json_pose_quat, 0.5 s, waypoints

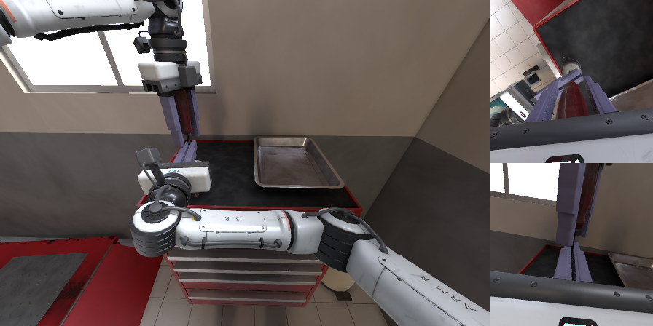R 559 162 178, 99 11 -1, 11 -99 0, 4. L 546 160 213, 0 0 -100, 94 -35 0, 56. Camera 159 2 392, 83 2 -56, 2 -100 0
{"right": {"position": [0.559, 0.162, 0.178], "rotation": [0.038, -0.709, -0.038, -0.703], "gripper": 0.004}, "left": {"position": [0.546, 0.160, 0.213], "rotation": [0.001, -0.820, -0.572, -0.001], "gripper": 0.056}}

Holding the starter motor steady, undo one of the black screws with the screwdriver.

{"right": {"rotation": [0.036, -0.708, -0.036, -0.705], "gripper": 0.000}, "left": {"gripper": 0.016}}
